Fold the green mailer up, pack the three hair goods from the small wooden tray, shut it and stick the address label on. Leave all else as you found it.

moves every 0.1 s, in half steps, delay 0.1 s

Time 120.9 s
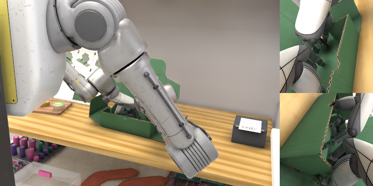C518 R522625544540579546426498568000t517542632i524556635m506555635r488556630e535590421 L490628545498599514404502471072t509510633i516391635m507453580r489457571e393531533

Rt503522491i497485493m500491495 L493526503i501511502
R504514505t505534482i496477488m500487493r500498499 L493494505
R501514502t504535481m500486492 L493456509
Rt504535480i497476487 L490420511499504494500e468440522
Rt504535480r500499500 L483400505499508492500t499506499i500491498e463422525
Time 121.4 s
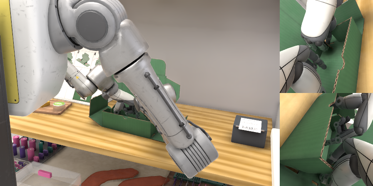C518 R521625545540579546426498568000t518544632i523557635m504554635r488555629e534590421 L490623547499599514405503470058t510501635i517401637m507453580r489457571e391529534

Rt504535481i496475487 L470400502500514489500t499509498i500487497e445424524
Rt504535481 L457408508499518487500i499488497e424440522
Rt504535480r501499500 L441420519495522485500e406458519
Rt504535480 L429434528491522480500e390474513
Rt504535480m502486492 L420454537491524475500t500501500i500499500
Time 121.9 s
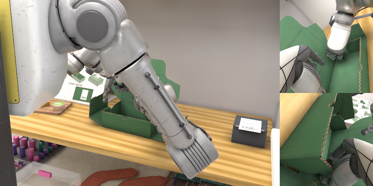C518 R522625545540579546426498568000t518544632i524557635m503554635r489554629e534590421 L480600550512599512402513484072t509509633i516388634m507453580r489457571e375513540

Rt504535480r500498500 L415472541490524476500
Rt504535480 L411482547490522476500
Rt504535480 L418484547490520476500
Rt505535480r500498499 L446492530493514483500
Rt505535480
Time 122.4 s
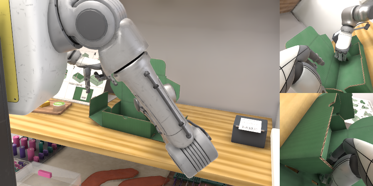C518 R522625545540579547426498568000t518544632i525557635m507554635r489553630e534590421 L460593560533594501406533501074t509510633i516388634m507453580r489457571e348515539

Rt505535480r500498499
Rt505535480
Rt505535480
Rt505535480m498485491
Rt505535480 Lm500500501
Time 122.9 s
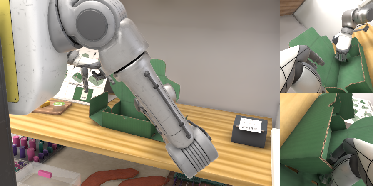C518 R522625545540579547426498568000t518544632i525557635m507554635r489553629e534590421 L460593560534594499406534502074t509510633i516388634m507453580r489457571e345516539

Rt505535480 Li503500500m499499512r500501506
Rt506535480 Li506500501m498485537r499498528
Rt506535480 Li507500501m498461550r498477552
Rt506535480 Li506500501m500438541r497438553
Rt506535480 Lm501455520r500438533
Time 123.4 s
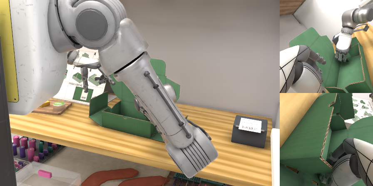C518 R522625545540579547426498568000t518544632i525557635m506554635r489553629e534590421 L460593560534594499406534502085t509510633i523387635m505430626r488448612e345516539

Rt506535480 Lm502473502r501453508
Rt506535480 Lm501488499r502480498
Rt506535480
Rt506535480
L500518504499500494500m500499500
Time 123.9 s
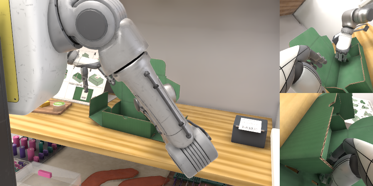C518 R522625545540579547426498568000t518544632i525557635m506554635r489553629e534590421 L460593560534594499406534502104t509510633i525388635m507388635r489387631e345516539

L503548516499500483500
L503576523500500474500
L505586522500498470500
L503588512500498470500
L504588500501498471500
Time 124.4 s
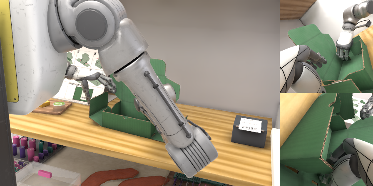C518 R522625545540579546426498568000t518544632i525557635m506554635r489553629e534590421 L461607565551586498414551501104t509510633i525388635m507387635r489387631e344538534

L513570490500498480500
L526538484500498491500
L530506485500500496500
L525490487501500497500
L513478490501502493500
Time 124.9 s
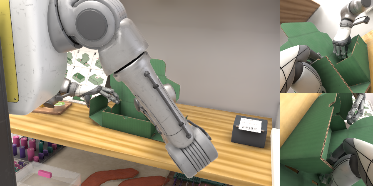C518 R522625545540579547426498568000t518544632i525557635m506554635r489553629e534590421 L467618562561579499421561501104t509510633i525388635m507387635r489387631e349558526

L509466490500504489500
L508458488500506485500
L512456486499506483500
L515460485499506483500t500498501
L523464482499508483500
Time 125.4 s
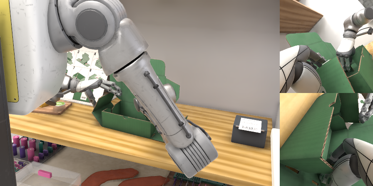C518 R522625545540579546426498568000t518544632i525557635m506554635r489553629e534590421 L470609559569572496428569504104t509511633i525388635m507387635r489387631e348558526

L524472481498508486500i500502501r500503500
L523482483498506490500t500490503i500505502m500502501r500506500
L519490488499504494500t500478505i499512503m500506501r500506500
L513496490499504498500t501469505i499516503m500509501
L507502495500502500500t500480503i499509502m500505500
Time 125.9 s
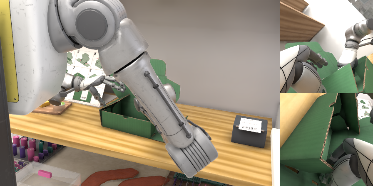C518 R522625545540579546426498568000t518544632i525557635m506554635r489553629e534590421 L475604556575565492435576507094t510503635i525396637m507391636r489393631e351560525

L501504497t499492501i500501500r500502500
L499506498t498503499i500494498m500498499r500503500
L499506498t498505499
L497506499t498503499
L496506500t499501499r500501500
